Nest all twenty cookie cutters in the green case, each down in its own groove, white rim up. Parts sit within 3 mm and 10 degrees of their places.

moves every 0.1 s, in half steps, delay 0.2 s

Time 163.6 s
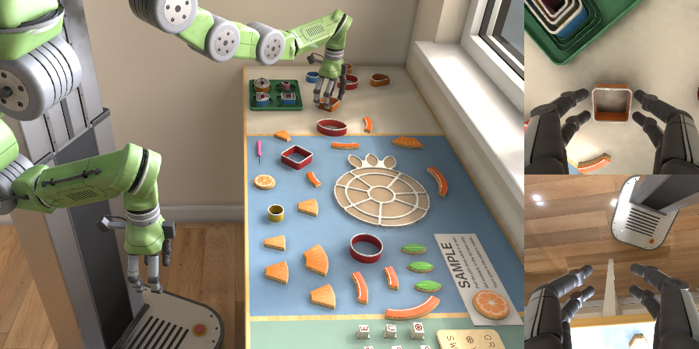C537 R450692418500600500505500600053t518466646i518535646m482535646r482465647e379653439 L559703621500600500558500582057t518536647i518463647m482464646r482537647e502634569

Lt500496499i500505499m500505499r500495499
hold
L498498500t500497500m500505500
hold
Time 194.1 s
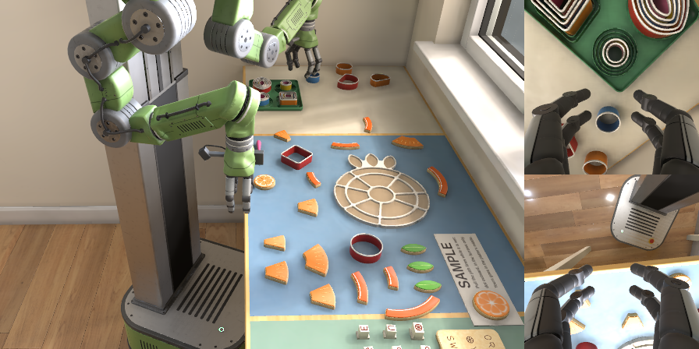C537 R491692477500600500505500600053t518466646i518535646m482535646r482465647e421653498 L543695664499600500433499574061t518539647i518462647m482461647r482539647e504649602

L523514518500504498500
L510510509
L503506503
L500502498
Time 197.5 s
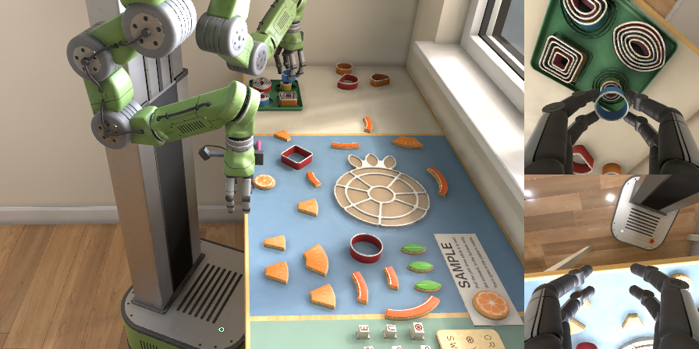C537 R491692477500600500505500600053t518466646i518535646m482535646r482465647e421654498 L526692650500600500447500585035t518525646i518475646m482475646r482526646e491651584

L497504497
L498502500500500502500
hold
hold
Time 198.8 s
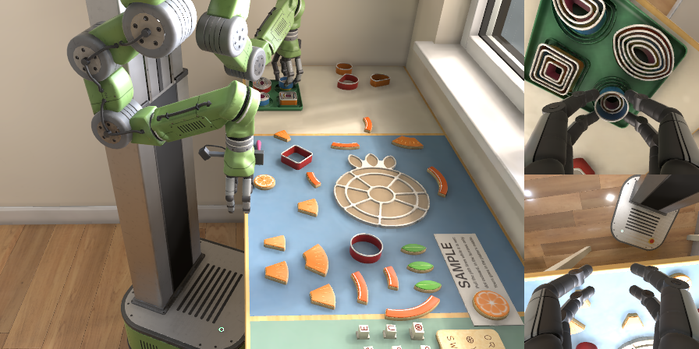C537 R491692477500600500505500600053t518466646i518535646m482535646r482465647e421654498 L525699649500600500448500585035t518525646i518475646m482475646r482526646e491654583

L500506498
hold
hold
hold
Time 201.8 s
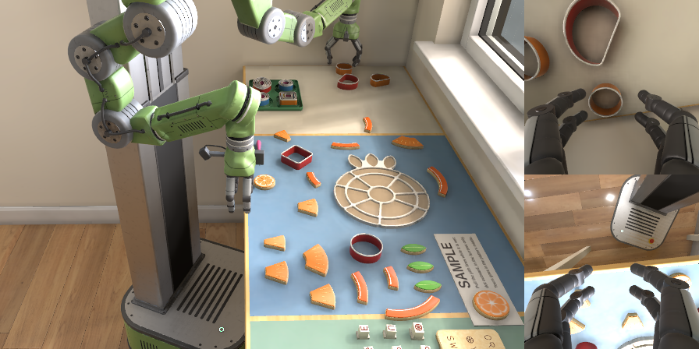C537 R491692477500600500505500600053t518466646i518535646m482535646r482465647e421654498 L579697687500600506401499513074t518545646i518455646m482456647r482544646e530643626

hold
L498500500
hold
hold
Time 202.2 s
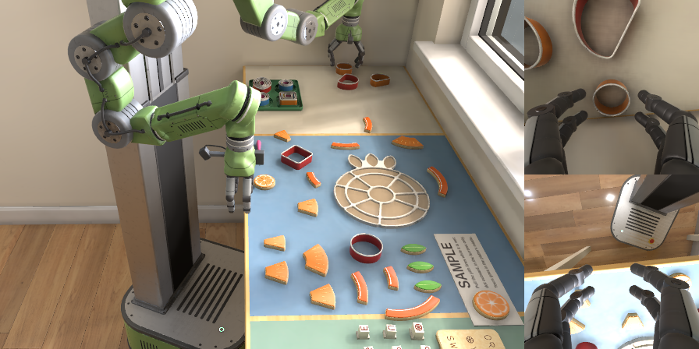C537 R491692477500600500505500600053t518466646i518535646m482535646r482465647e421654498 L581698688501600507400500510074t518545646i518455646m482456647r482544646e530643626

L498510500500498500500t500497500i500503500m500503500r500497500
L498522500498498500500t500491500i500509500m500508500r500491500
L498522500t500488500i500512500m500512500r500488500
L498512500t500489500i500512500m500512500r500489500
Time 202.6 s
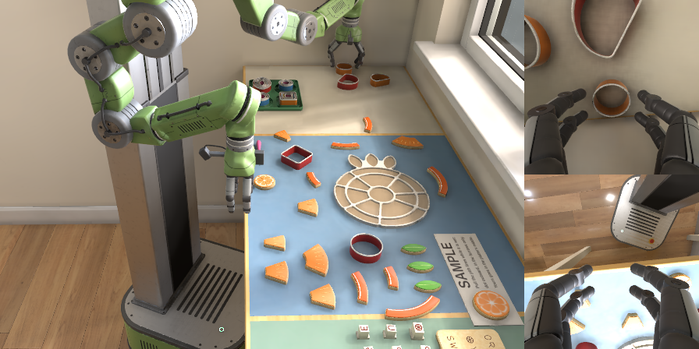C537 R491692477500600500505500600053t518466646i518535646m482535646r482465647e421654498 L581701689501600507400500509067t518542647i518458647m482458647r482541646e530644626

Lt500497500i500505500m500505500r500495500
Lt500499500r500499500
Lt500498500i500502500m500502500r500498500
Lt500496499i500505499m500505499r500496499
hold
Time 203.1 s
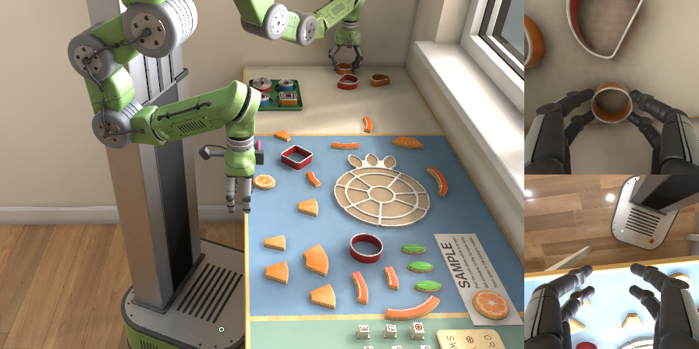C537 R491692477500600500505500600053t518466646i518535646m482535646r482465647e421654498 L581703689501600507400500509050t518533647i518467647m482467647r482533646e530644626

hold
L498494498t500497500
L498488498
L498474500
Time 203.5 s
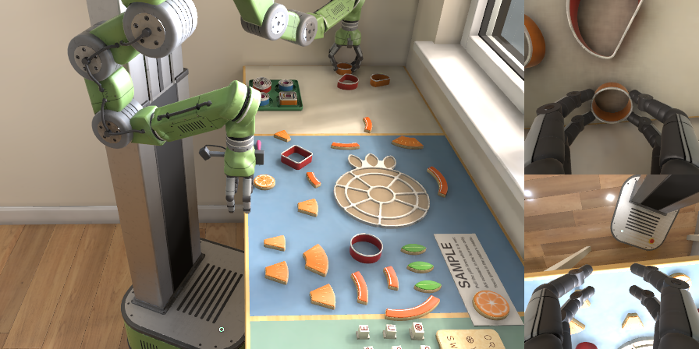C537 R491692477500600500505500600053t518466646i518535646m482535646r482465647e421654498 L581703689501600507400500509048t519532646i518468646m482469646r482531646e530644626

L497464497
L487462493500506500500
L475468482500514500500
L457476472500522500500
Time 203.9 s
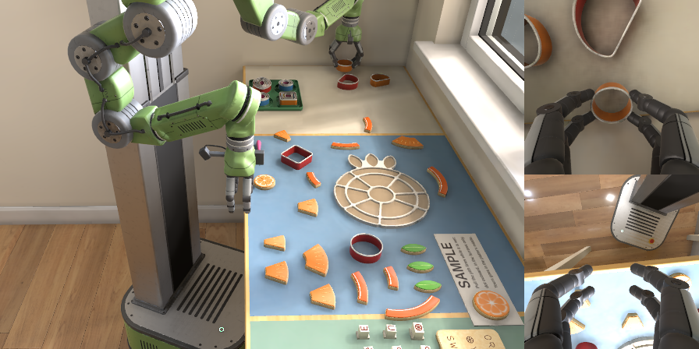C537 R491692477500600500505500600053t518466646i518535646m482535646r482465647e421654498 L581697688501600507400500509048t519532647i518468646m482469646r482531646e529643626

L441484460500528502500
L424490448500530502500
L411494439498532500500
L401498430498532500500
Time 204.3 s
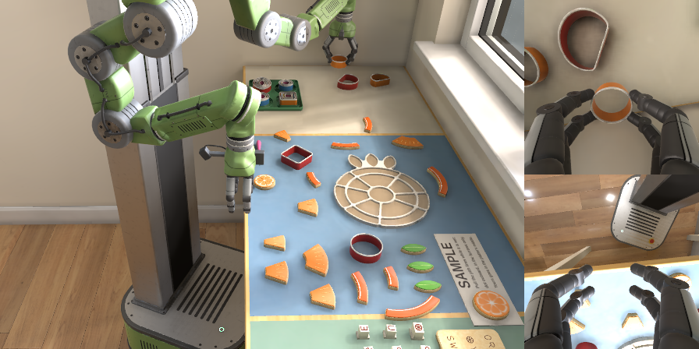C537 R491692477500600500505500600053t518466646i518535646m482535646r482465647e421654498 L571693682502600507403500526048t519532647i518468646m482469646r482531646e520649618

L394500426498532502500
L395500429498532502500
L403500433498532502500
Re500502500 L413502439498532502500e441494427
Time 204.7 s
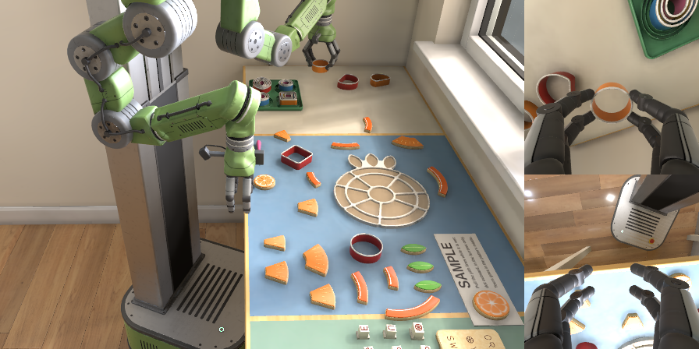C537 R491692477500600500505500600053t518466646i518535646m482535646r482465647e421654498 L551692667504600506412501548048t519532647i518468646m482469646r482531646e504655602

L424502446498532502500
L437500455500532502500
L447502463500530502500
L459502472500530502500
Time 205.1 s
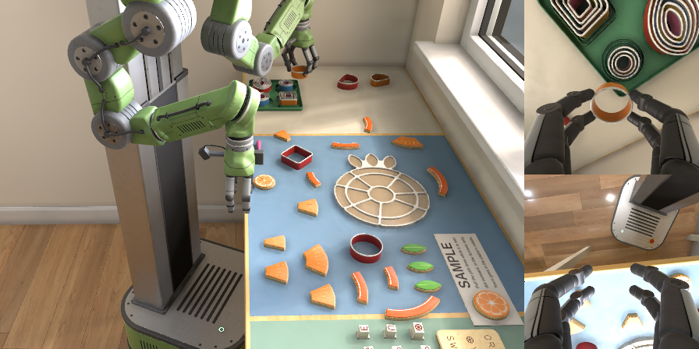C537 R491692477500600500505500600053t518466646i518535646m482535646r482465647e421654498 L533692655506600505425501566048t519532647i518468646m482469646r482531646e493654587

L470502481500530502500
L480504487500526502500
L488506491500518500500
L493506494500510500500
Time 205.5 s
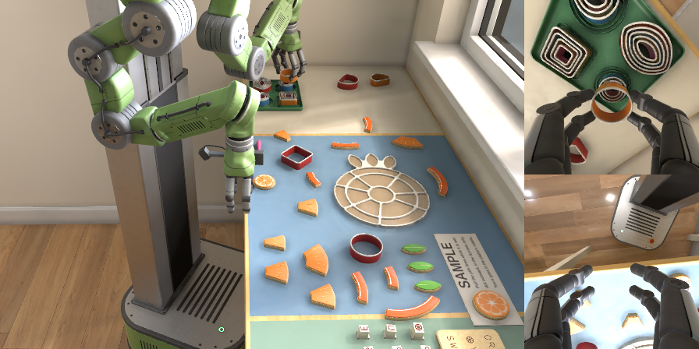C537 R491692477500600500505500600053t518466646i518535646m482535646r482465647e421654498 L525692650506600504442501581048t519532647i518468646m482469646r482531646e490653581

L497506497
hold
hold
hold
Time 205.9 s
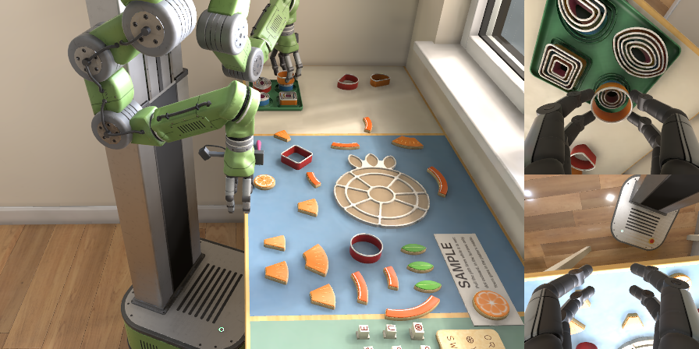C537 R491692477500600500505500600053t518466646i518535646m482535646r482465647e421654498 L524694649506600503447501585048t519532647i518468646m482469646r482531646e490653580

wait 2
L502508500501500504500
L504516501501500506500
L504524499
L502526500
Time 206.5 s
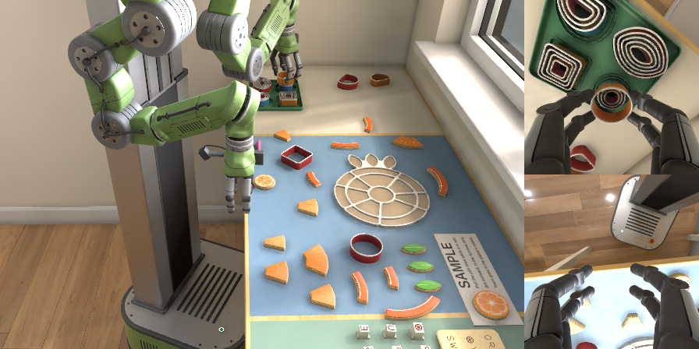C537 R491692477500600500505500600053t518466646i518535646m482535646r482465647e421654498 L524695649504600504447499585048t519532647i518468646m482469646r482531646e490653580

L500522500
L498514500
L498508498
L500506498
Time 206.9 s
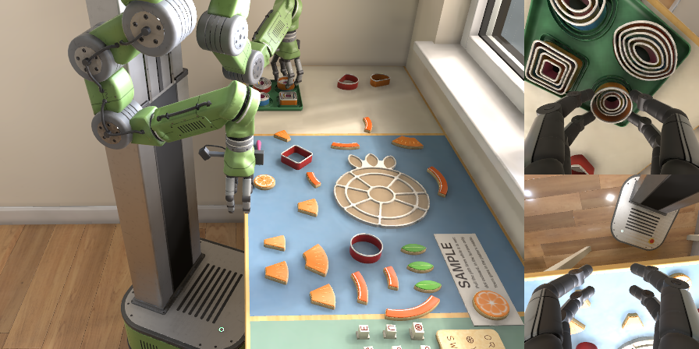C537 R491692477500600500505500600053t518466646i518535646m482535646r482465647e421654498 L525700649503600503447499585048t519532647i518468646m482469646r482531646e490655580

L500502500
hold
hold
hold
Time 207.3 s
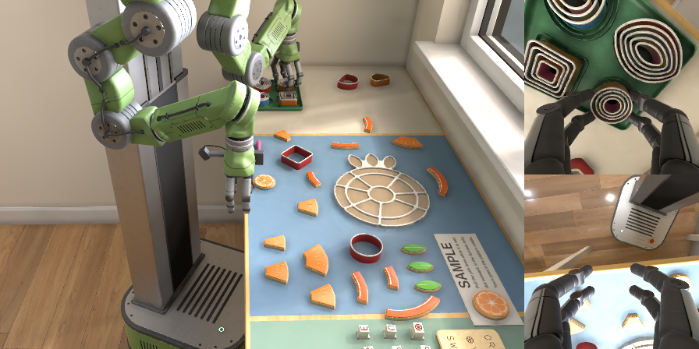C537 R491692477500600500505500600053t518466646i518535646m482535646r482465647e421654498 L525701649504600503447499585048t519532647i518468646m482469646r482531646e490656580

L500502500t500498500i500502500m500502500r500498500
L500504500t500501500i500501500m500501500r500499500
Li500499500m500499500r500501500
Lt500502500i500498500m500498500r500502500
Lt500502500i500497500m500497500r500503500
L498494498t500503500i500497500m500497500r500503500
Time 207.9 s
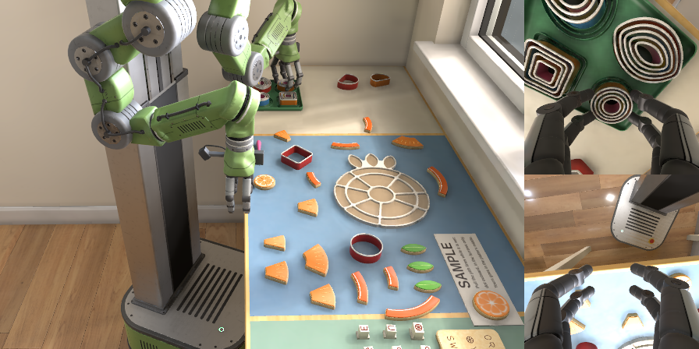C537 R491692477500600500505500600053t518466646i518535646m482535646r482465647e421654498 L525701649504600503447499585052t519534647i518466646m482467646r482533646e490656580

L498480498t500508500i500492500m500491500r500508500
L502470500t500508500i500491500m500490500r500509500
L512470503500502502500i500493500
L526480504
L547488509500504502500
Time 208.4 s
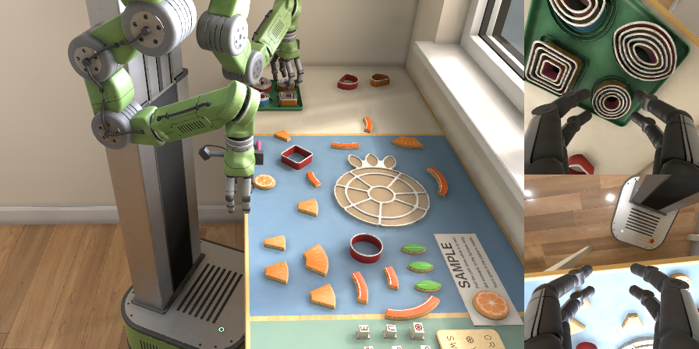C537 R491692477500600500505500600053t518466646i518535646m482535646r482465647e421654498 L525697649504600504447499585068t519542647i518458647m482459647r482541646e490654581

L569492514500504500500
L588494518498506500500
L602496519
L614498522500504500500
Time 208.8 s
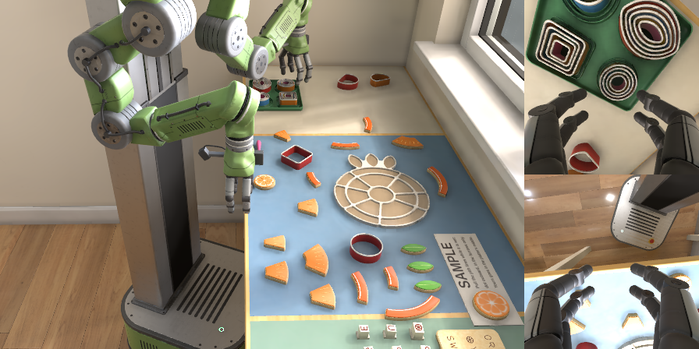C537 R491692477500600500505500600053t518466646i518535646m482535646r482465647e421654498 L536695652502600503449499586070t519543647i518457647m482456646r482543646e496653590

L622500524500506500500
L626498525498506500500
L626498525498504500500
L626498525500504500500
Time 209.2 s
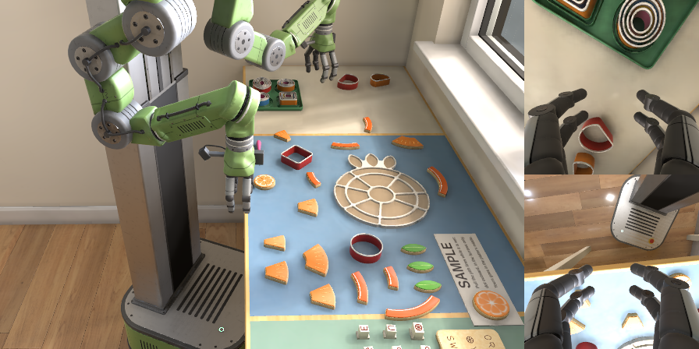C537 R491692477500600500505500600053t518466646i518535646m482535646r482465647e421654498 L561695657501600501453499588070t519543647i518457647m482456646r482543646e512651603

L624498524500506498500
L620496523500506498500
L610496521500504498500
L594500518500504498500
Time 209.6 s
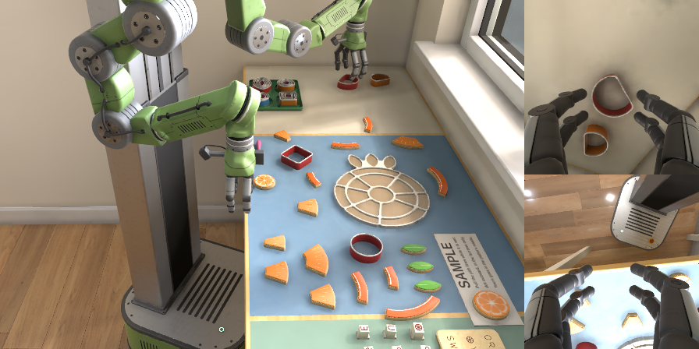C537 R491692477500600500505500600053t518466646i518535646m482535646r482465647e421654498 L587695662499600500456500590071t519543647i518457647m482456646r482543646e531643614

L579508514500504498500
L555512511501504496500
L535514508501504496500
L516512504
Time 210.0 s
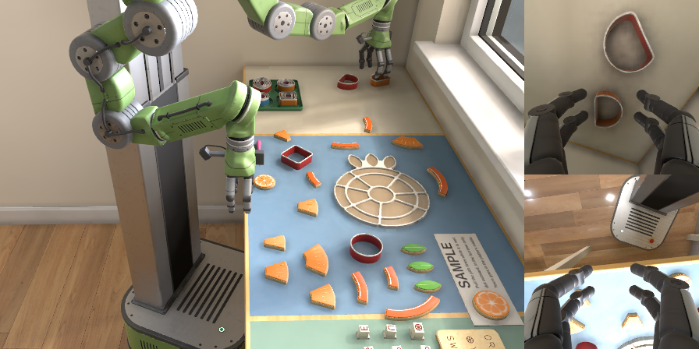C537 R491692477500600500505500600053t518466646i518535646m482535646r482465647e421654498 L606696665498600499459500591071t519543647i518457647m482456646r482543646e545633621

L506506501
hold
hold
L498498500
